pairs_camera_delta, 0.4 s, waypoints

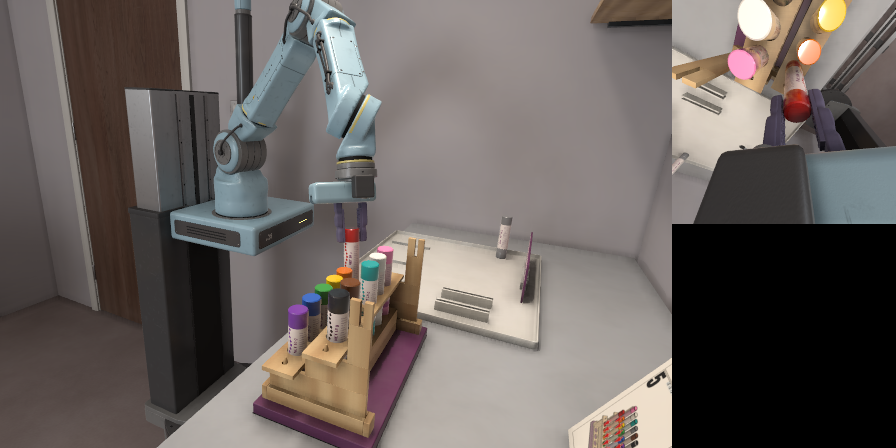R 38 16 666, 5 100 4, -97 6 -25, 25. Base. Camera 382, 4 -96 -28

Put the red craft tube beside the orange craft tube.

position x=-1 y=+7 z=+5 rotation rx=+1.9 ry=-0.2 rz=+0.7 grip=-25 | base forward=+0 left=+0 turn_left=+0.0
